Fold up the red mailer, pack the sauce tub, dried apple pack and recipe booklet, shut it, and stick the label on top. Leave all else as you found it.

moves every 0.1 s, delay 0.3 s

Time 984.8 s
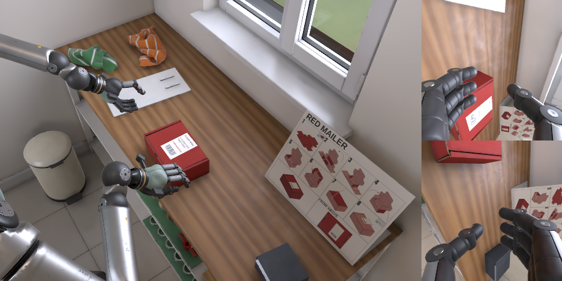C550 R473745415562569536561428534025t500478645i523520647m500521646r477520647e457710308 L427747514570565529560424526045t500532645i523469646m500469647r477469647e304671504

R492491485t500488500i500512500m500511500r500512500e503490490 L481490497t500512500i500488500m500488500r500488500
R492491485t500488500i500512500m500511500r500512500e503490490 L481490497t500509500
R492490485t500487500i500511500m500512500r500511500e503489490 L481490496
R491490484t500487500i500511500m500512500r500511500e502489490 L480490496
R492492485r500508500e501490491 L482491496
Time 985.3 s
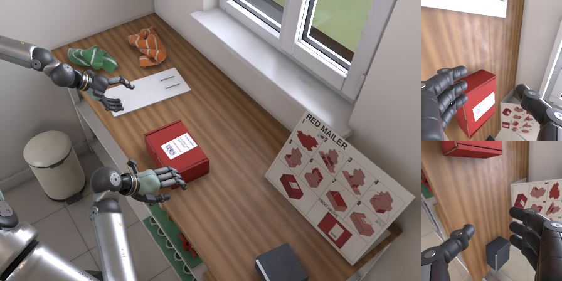C550 R468740407562569536561428534056t500463645i523537647m500536646r477537647e460703301 L416741512570565529559424526076t500547645i523453647m500453647r477453647e293667503

R495495491e500495495 L489494497
R498498497 Lt500501500
L500500500
hold
hold
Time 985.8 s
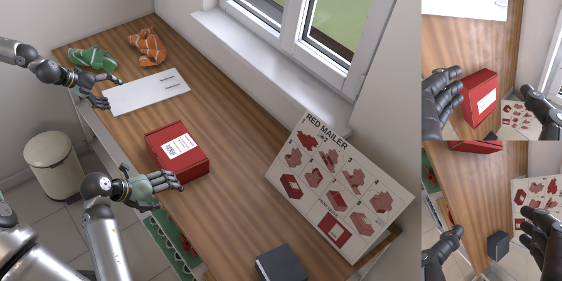C550 R465736401562569536561428534082t500449645i523549647m500549647r477549647e461698297 L408737511570565529559424526083t500551645i523450647m500450647r477450647e285665501

hold
R498499498
R497499498
hold
hold
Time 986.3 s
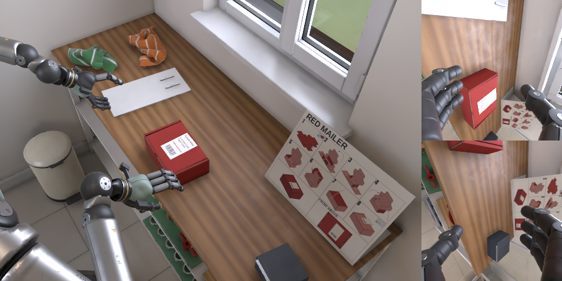C550 R465736401562570536561428534083t500449645i523549647m500549647r477549647e461698297 L408738511570565529559424527083t500551645i523450647m500450647r477450647e285665501

hold
hold
hold
hold
hold
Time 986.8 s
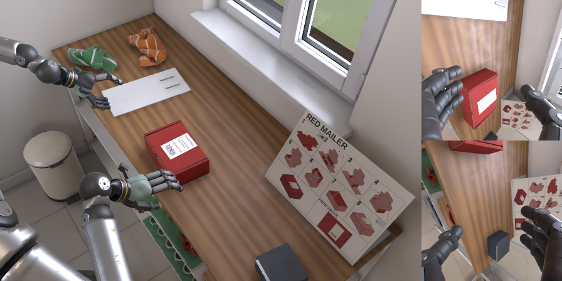C550 R465736401562570536561428534083t500449645i523549647m500549647r477549647e461697297 L408738511570565529559424527083t500551645i523450647m500450647r477450647e285665501

hold
hold
hold
hold
hold
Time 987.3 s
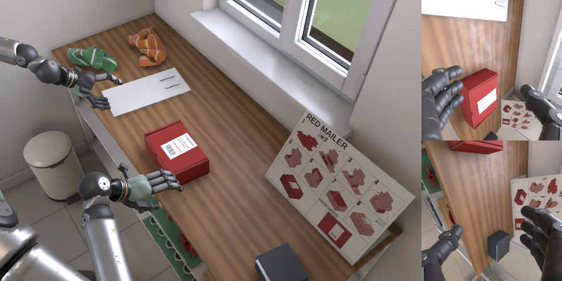C550 R465736401562570536561428534083t500449645i523549647m500549647r477549647e461697297 L408738511570565529559424527083t500551645i523450647m500450647r477450647e285665501

done
